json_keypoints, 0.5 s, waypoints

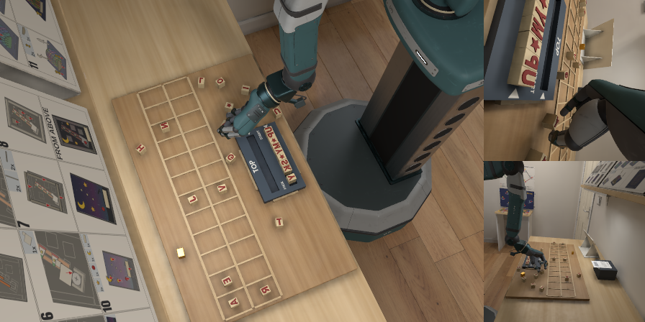R 540 -30 49, 44 -51 -74, 76 65 0, 19, tips 15 23 124, 15 71 126, 7 44 74. Base. Camera 753 526 1206, -17 -35 -92, -92 38 2
{"arm": {"points": [486.9, 31.2, 137.5, 524.7, -42.9, 48.9, 554.3, -17.6, 48.9], "thumb": [14.5, 23.3, 124.3], "index": [15.1, 70.6, 125.8], "middle": [6.7, 43.9, 73.9]}, "base": [0.0, 0.0, 0.000]}

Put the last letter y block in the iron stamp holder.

{"arm": {"points": [486.0, 31.2, 129.5, 529.7, -38.8, 41.4, 549.0, -22.2, 41.5], "thumb": [15.2, 31.3, 124.3], "index": [16.1, 58.3, 125.3], "middle": [6.7, 43.9, 74.0]}, "base": [0.1, 0.0, 0.000]}
